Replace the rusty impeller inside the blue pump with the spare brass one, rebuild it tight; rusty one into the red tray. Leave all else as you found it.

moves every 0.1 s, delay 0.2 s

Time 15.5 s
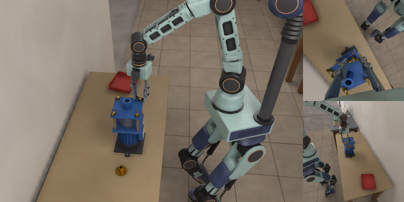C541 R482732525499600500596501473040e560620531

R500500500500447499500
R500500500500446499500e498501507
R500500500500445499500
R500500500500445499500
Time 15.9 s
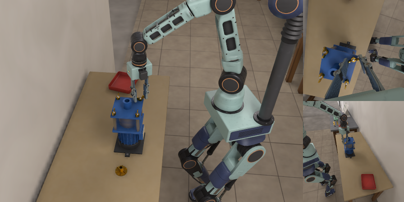C541 R482732525499600500585501552040e560620532

R500500500500447499500
R501500500500446499500
R501500500501446499500
R501500500501446499500e498501508
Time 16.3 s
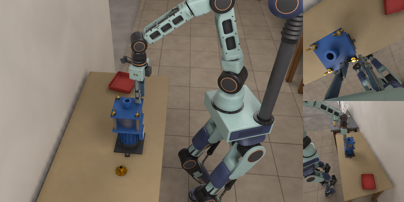C541 R482732525499600499519501598040e560620534

R501500500501445499500
R501500500500445500500
R501500500500446500500
R501500500500446500500
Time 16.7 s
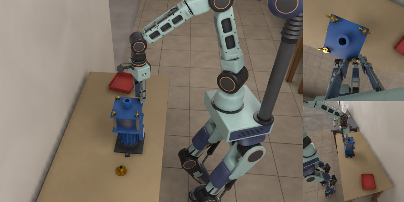C541 R482732525500600500441500581040e559621537

R501500500500446500500e499502510
R501500500500445499500
R501501500500446499500
R501501500500446499500
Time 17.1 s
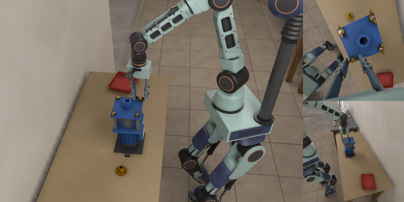C541 R482732525500600500401500512040e559621541

R501501500500446499500
R501501500500446499500e496506518
R501501500500447499500
R500501500500446499500
